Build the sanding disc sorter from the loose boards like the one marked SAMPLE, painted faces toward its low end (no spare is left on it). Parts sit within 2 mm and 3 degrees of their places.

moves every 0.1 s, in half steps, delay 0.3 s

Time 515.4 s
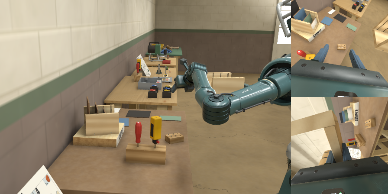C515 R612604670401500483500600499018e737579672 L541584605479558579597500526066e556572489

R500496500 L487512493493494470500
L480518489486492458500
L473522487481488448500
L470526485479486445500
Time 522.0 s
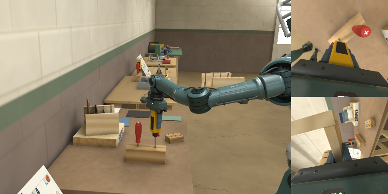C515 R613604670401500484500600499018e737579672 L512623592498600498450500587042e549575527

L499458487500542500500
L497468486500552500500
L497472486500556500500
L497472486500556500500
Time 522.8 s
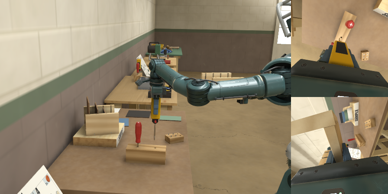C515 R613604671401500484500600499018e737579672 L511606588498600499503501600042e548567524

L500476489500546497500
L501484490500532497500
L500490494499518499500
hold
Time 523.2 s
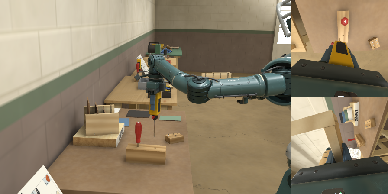C515 R613604671401500484500600499018e737579672 L510600585499600500542500591042e547564521

hold
hold
B502499500
B508495500
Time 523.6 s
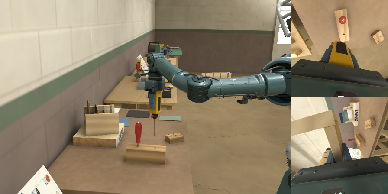C515 R613604671401500484500600499018e737579672 L510599584500600499552501585042e547563521

B518488500
B527482500
B536477500
B543472500
B549468500
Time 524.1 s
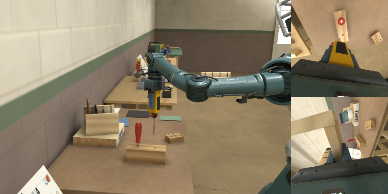C515 R612604674401500483500600500018e736579676 L509599587500600500552500585042e546563525

B552466500
B554465500
B555464500
B554465500
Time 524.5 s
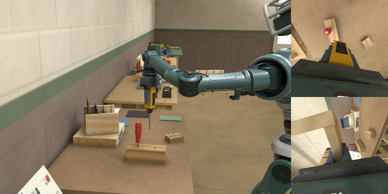C515 R606604694401500484500600500018e731579696 L503599608500600500552500585042e541563545

B552466500
B547470500
B540474500
B532479500
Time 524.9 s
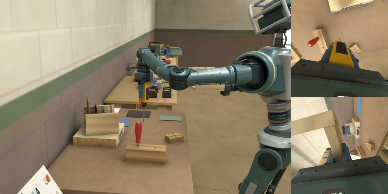C515 R598604721401500484500600499018e723579723 L496599635500600499552501585042e533563572

B524484500
R501494496 B516489500
hold
hold
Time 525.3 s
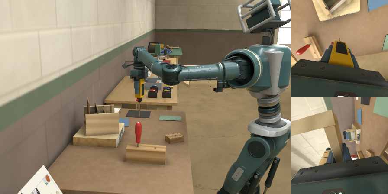C515 R593605742401500484500600499018e718579743 L490599656500600499552501585042e528563592

hold
hold
hold
hold
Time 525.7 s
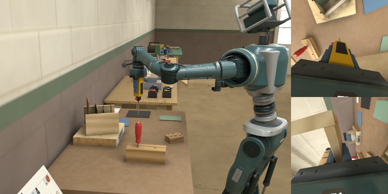C515 R592605747401500484500600499018e716579748 L489599660500600499552501585042e526563597

hold
hold
hold
R493504493 L507500499500506500500
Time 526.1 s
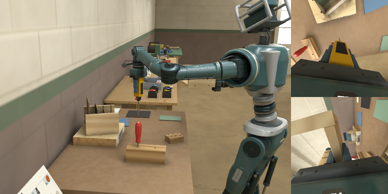C515 R592605746401500484500600499018e716579748 L489599660500600499552501585042e526563597

R484510484500502503500 L516504499500514500500
R469522472500504503500 L527510498500528500500
R456532462499506504500 L538514498500540500500
R448542453499506504500 L547518498501548499500
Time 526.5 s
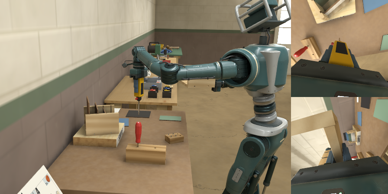C515 R591606745401500484500600499018e716580748 L490599660500600499555501584042e526563597

R445540454499506504500 L551518500501550499500
R442542451499506504500 L551518500500552500500
R443542452500506503500 L551518500500552500500
R445542451501506504500 L551520500501552499500
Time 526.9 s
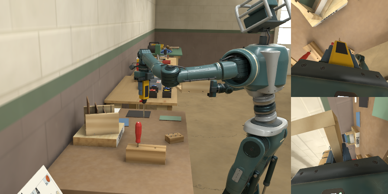C515 R581614738401500488500600499018e710594744 L498603660500600500577501564042e527565593

R446540452506506506500 L551520497500552497500
R448542453520506506500 L551520497499552499500
R450540456534506506500 L551520500500552500500
R455536461548506506500 L551518500500552500500
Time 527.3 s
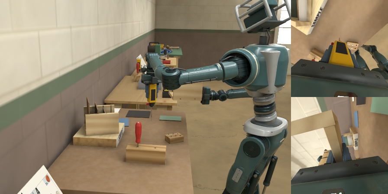C515 R570623729400500492500600500018e699611734 L508607660499600500594501534042e528567588

R457538461559506505500 L552518498500552500500
R460534463561506507500 L551518500501550499500
R463534466561506507500 L551520500501552499500
R472526475561504504500 L551520500500552500500
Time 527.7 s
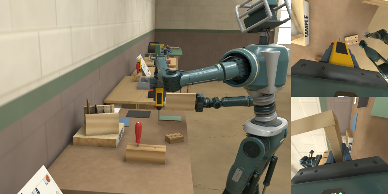C515 R558634720400501497500596529018e688623721 L520613659499600499600501491042e528569585

R480518483561504504500 L551520500500552500500
R491506492559502505500 L550518501500550497500
R500504494561500504500 L547518498500546497500
R501502499561500504500 L535512498500534500500
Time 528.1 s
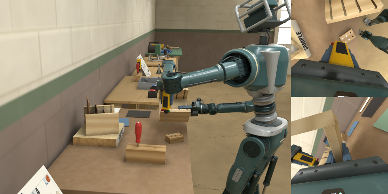C515 R550641714400501501502572570018e680629709 L530617659499600500589501455042e529571584

R500502500557500505500 L523506500500522500500
R499504499550502504500
R500508500541502504500
R501514499527500504500 L501496499500500500500
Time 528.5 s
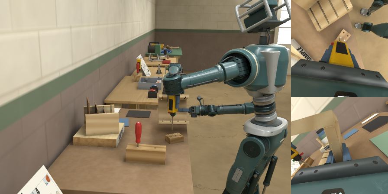C515 R550643713400501501501532595018e678630705 L539621659500600500572501430042e529573584

R503516500517500503500
R500512500508500503500
R500504497504500504500 L500498500
R501500499
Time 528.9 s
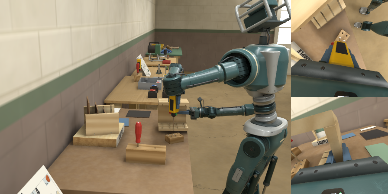C515 R550647713400500501501504600018e678631701 L540621659500600500570500428042e529573584

hold
hold
R500496500
hold
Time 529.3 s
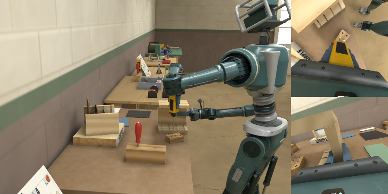C515 R550649713400500501501500600018e677632699 L539621659500600500570500428042e529573584

R500496500499500501500 L503502497
L503506494
L501510493
L501512496
L503512497
L501510499
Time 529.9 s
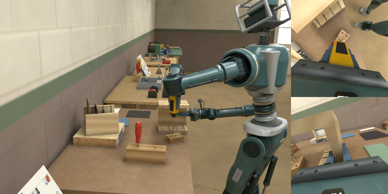C515 R550649713400500501501500600018e677632699 L540622658500600500570500428042e530574583

L501512499
L500518497
L500520497
L500518497
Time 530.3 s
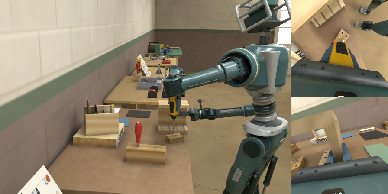C515 R550649713400500501501500600018e677632699 L540625658500600500570500428042e530574583

hold
hold
hold
L501516496
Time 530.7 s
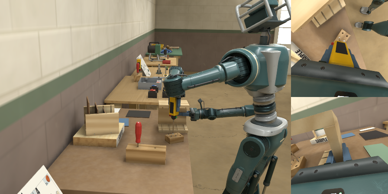C515 R550649713400500502502500600018e677632699 L540625658499600501570501429042e530575583

L503502497
L503484497
L500462500
L500442503
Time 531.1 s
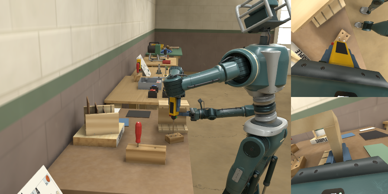C515 R550649713400500502502500600018e677632699 L540625658500600501570501429042e530575583

L499428513
L496418524
L493408533e486460540
L493400535e486440542
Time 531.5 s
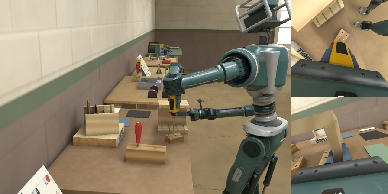C515 R550649713400500502502500600018e677632699 L540619658500600500570500428042e529573583

Re499500496 L494396534e489418537
Re499502496 L494396534e496406533
L493402538503500500500e502404533
Re503498511 L490416547e507414541
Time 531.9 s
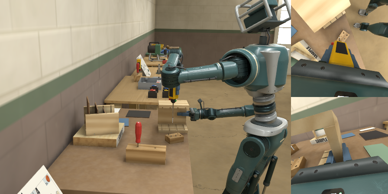C515 R550649713400500502502500600018e677632699 L538600664500600500570500428042e527564592

L485448569e510440564
R500496500499500501500 L480478591
R500496500 L478500602
L476504606
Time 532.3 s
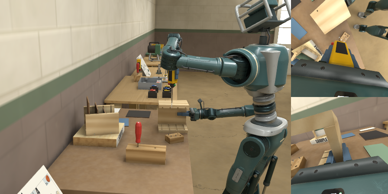C515 R550649713400500502502500600018e677631700 L537580672500600500570500428042e527545599

L478506608
L481506602
L483506585
L486504562
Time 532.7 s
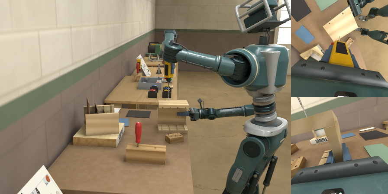C515 R550648713400500502502500600018e677631701 L533578693501600500570500428042e531541619

L492502534
hold
hold
hold
